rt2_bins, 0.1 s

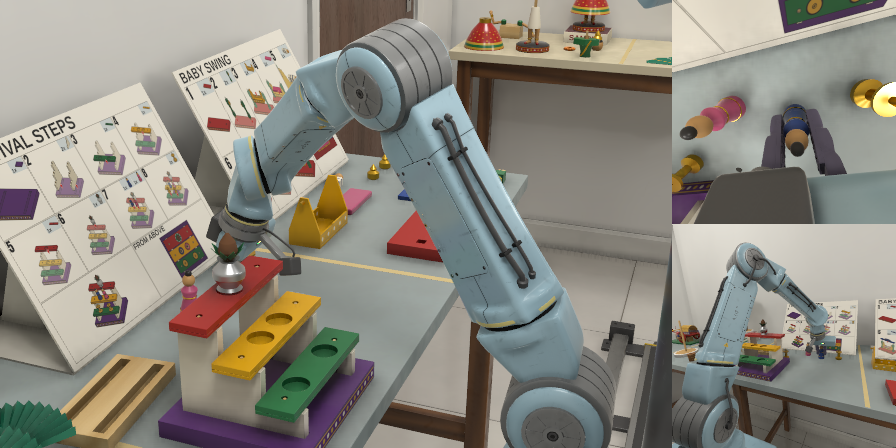R 560 -160 33, 34 0 -94, -1 -100 0, 23. Camera -41 933 617, 34 -86 -37, -93 -37 0

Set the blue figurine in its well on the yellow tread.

0 128 128 131 128 128 128 253
